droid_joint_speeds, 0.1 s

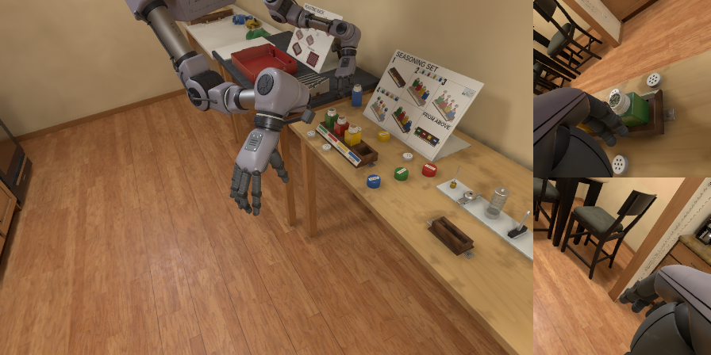R joints 31 5 74 -35 -96 85, 576 -420 323, 13 -4 -99, -2 -100 3, 96, tips 15 -12 123, 26 105 124, 5 106 125, -16 106 122, -40 102 103. L joints -13 41 97 71 -71 -92, 337 412 140, 16 11 -98, -7 99 10, 68, tips 15 -5 125, 24 -88 125, 5 -88 126, -11 -40 66, -27 -38 59. Torso joints 779. Base. Camera 935 -798 809, -53 55 -64, 79 60 -13

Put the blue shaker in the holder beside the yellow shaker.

[0.00, 0.00, 0.00, 0.00, 0.00, 0.00, 0.00, 0.000, 0.000, 0.000, 0.000, 0.000, 0.000, 0.000, 0.000, 0.000, 0.000, 0.000, 0.000, 0.000, 0.000, 0.000, -0.16, 0.46, -0.39, 0.59, 0.69, 0.09, 0.29, 0.000, 0.000, 0.000, 0.000, 0.000, 0.000, 0.000, 0.000, 0.000, 0.000, 0.000, 0.000, 0.000, 0.000, 0.000, 0.000, 0.000, 0.000, 0.00]
